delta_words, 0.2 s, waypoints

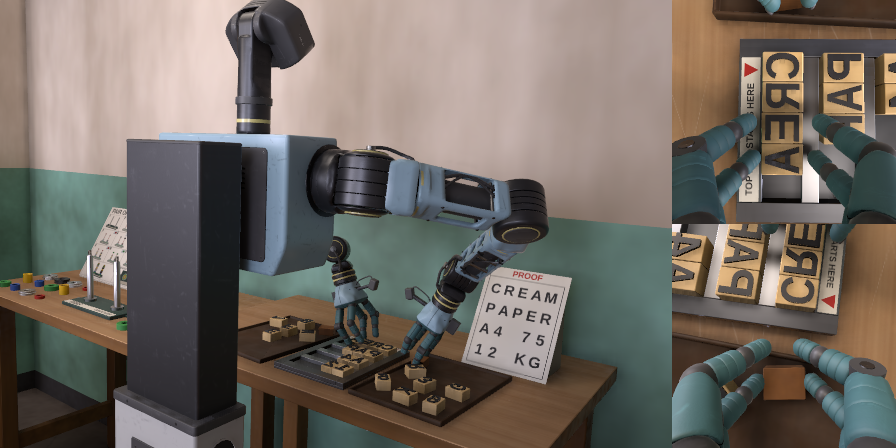R 196 450 1319, -40 89 22, 48 0 88, 17, tips 19 -18 129, 19 16 128, -19 26 131, -19 -25 131. L 79 445 1409, 32 92 -23, -60 1 -80, 46, tips 19 32 131, 19 -31 131, -19 -30 131, -19 30 131. Base. Camera 484, 0 12 99, 100 -4 0

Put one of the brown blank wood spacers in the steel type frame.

R up 10 open 18t500492502i500510503m500500500r500500500 L up 9 away 1 open 1t500500500i500499500m500499500r500501500 B500500500
